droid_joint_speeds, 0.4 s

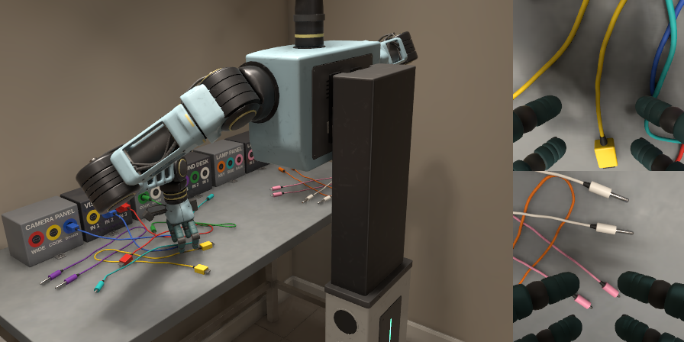R joints 28 95 -51 127 80 -69 -69, 332 -368 140, 0 0 -100, -26 97 0, 24, tips 19 -20 109, 19 20 109, -19 20 109, -19 -20 109. L joints 46 45 -81 111 57 -76 -141, 359 131 27, -4 -8 -100, 89 -45 0, 51, tips 19 34 117, 19 -34 117, -19 -33 117, -19 33 117. Torso joints 834. Base. Camera -559 895 641, 62 -71 -33, -77 -64 -4

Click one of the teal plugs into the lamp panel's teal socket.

[0.00, 0.00, 0.00, 0.00, 0.00, 0.00, 0.00, 0.78, 0.000, 0.000, 0.000, 0.000, 0.000, 0.000, 0.000, 0.000, 0.000, 0.000, 0.000, 0.000, 0.10, 0.07, 0.09, 0.19, 0.13, -0.17, 0.06, 0.56, 0.000, -0.007, -0.006, 0.000, 0.009, -0.006, 0.000, 0.007, -0.006, 0.000, -0.008, -0.006, 0.000, 0.000, 0.000, 0.000]
